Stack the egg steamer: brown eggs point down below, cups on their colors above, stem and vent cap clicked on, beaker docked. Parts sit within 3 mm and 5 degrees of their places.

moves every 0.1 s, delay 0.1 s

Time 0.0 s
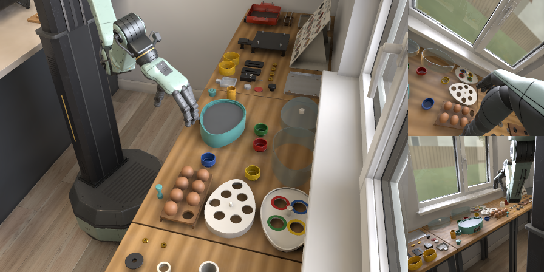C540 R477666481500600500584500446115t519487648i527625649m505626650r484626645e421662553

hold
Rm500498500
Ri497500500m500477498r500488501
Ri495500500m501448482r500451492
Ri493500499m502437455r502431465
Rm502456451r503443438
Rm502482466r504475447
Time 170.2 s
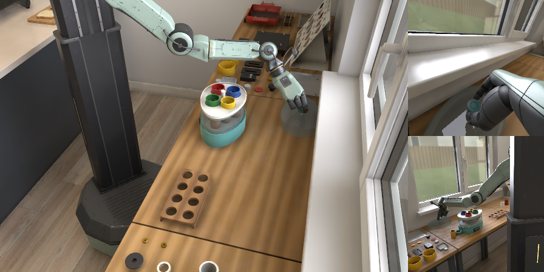C540 R596725568544589511524500403019t520530648i520581650m508554576r487552567e475660588

Rt500499500i500501500
R500500500
hold
Rt500499500i500501500
Rt500497500i500503500
Rt500493500i500508500m500499504r500499503
Rt500494500i500506500m500498508r500499506
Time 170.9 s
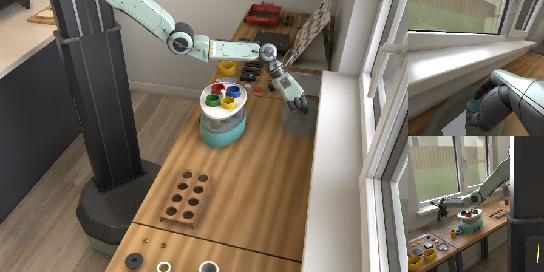C540 R596726568544589511524500403025t520526649i520585650m508554576r487551567e475659588

Rt500497500m500498509r500499506
Rm500499508r500499507
R500498500i499500500m500500506r500499506
R500488500r500499505
R499478503
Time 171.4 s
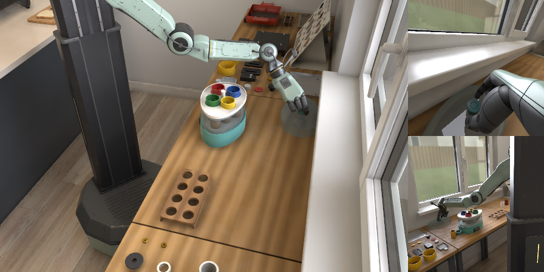C540 R596725568544589511524500403030t520522648i520590650m508552588r487549578e475660588

R496477515r500499501
R493485526
R495501521
R498516510
R500521501
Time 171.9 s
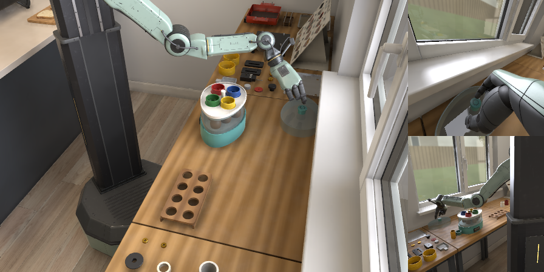C540 R594719577544589511524499403030t520522649i519590650m508552589r487548580e472662592

R499519499
R496521500
R495528501
R496534501
R496539501503499504500i498502501
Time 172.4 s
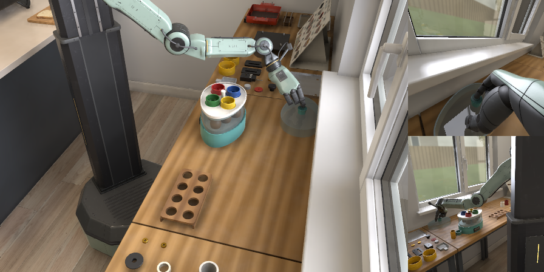C540 R594722576548588508524496403029t520522649i521588649m508552589r487548580e473661592

R496539501i497503501
hold
Ri496504501
Ri495504502
R497538501i495505502
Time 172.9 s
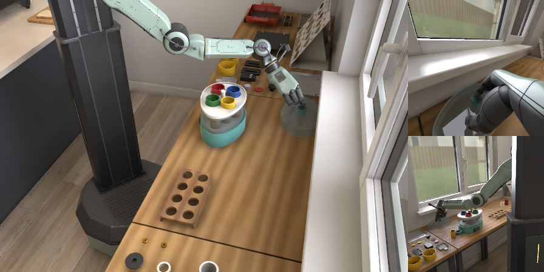C540 R594723576549587506524493403030t520522649i522589649m508552589r487548580e472662593

Ri494505502
R497535500i494505502
R499516500i493505502
R501496498
R504487488
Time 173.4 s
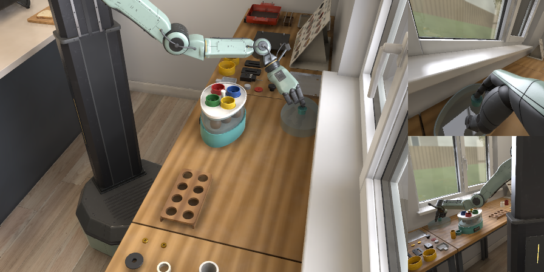C540 R594722577547588508525495403031t520522649i519591651m508552589r487548580e472663593

R504483480i496501499
R503491480i500497499
R502506484i501496498
R503509492i501497499
hold
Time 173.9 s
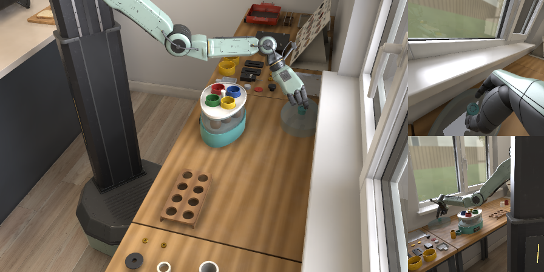C540 R596720568544589511525500403030t520522649i519591650m508552589r487548580e474661588

R500500500
hold
hold
hold
hold
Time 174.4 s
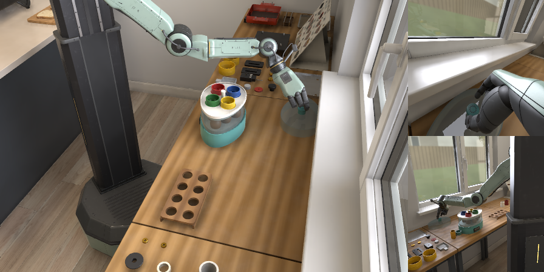C540 R596720568544589511525500403030t520522649i519590650m508552589r487548580e474661588

hold
R500507500
R500513500500501500500
R500516500
R500516500t500501500i500498500
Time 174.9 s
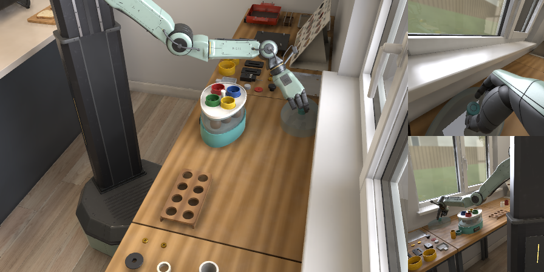C540 R596724568544589511524500403030t520522649i519590650m508552589r487548580e476659588

R500511500t500504500i500495500
R500505500t500508500i501492500
Rt500510500i501490500
Rt500511500i501490500
Rt499508500i500495500
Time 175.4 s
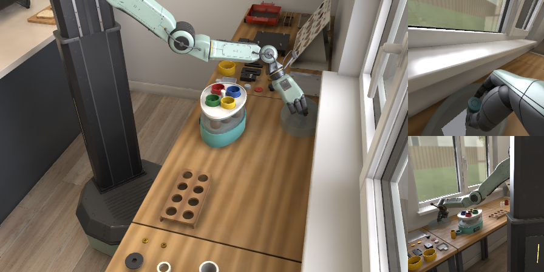C540 R596728568544589511524500403017t520531649i520581650m508552589r487548580e477658588

Rt500501499i500496499
Rt500508497i501489496m500500497r500500497
Rt501515495i503482494m500500496r500500496
Rt501516496m500500496
Rt501517496i503483496m500500496r500500497
